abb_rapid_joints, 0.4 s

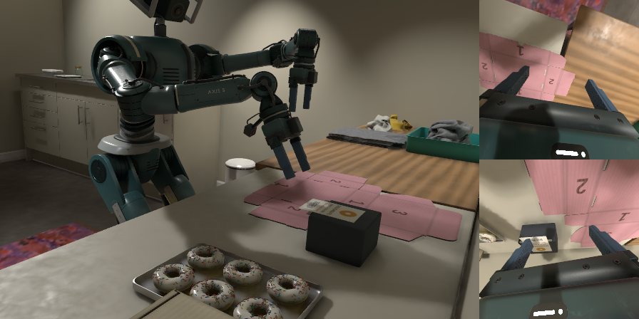R joints 72 36 -63 73 53 -76 27, 669 -259 921, 51 -3 -86, -7 99 -8, 110. L joints 103 26 -89 80 100 -98 55, 515 112 1024, 0 0 -100, 0 100 0, 110. Torso joints 346. Base. Camera 982 -1088 1157, -48 84 -24, 86 50 5
T_ROB_R: MoveAbsJ [72.4,35.5,-63.3,73.1,53.3,-76.1,27.4], vmax, fine, tool0;
T_ROB_R: g_MoveTo 110.0;
T_ROB_L: MoveAbsJ [102.6,25.7,-88.8,80.2,100.2,-98.4,55.5], vmax, fine, tool0;
T_ROB_L: g_MoveTo 110.0;
Set_torso [345.6];
Set_base [0.0,0.0,0.0];

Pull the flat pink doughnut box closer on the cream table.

T_ROB_R: MoveAbsJ [71.4,35.1,-61.6,72.0,56.1,-79.5,32.5], vmax, fine, tool0;
Set_base [-0.2,0.2,0.0];
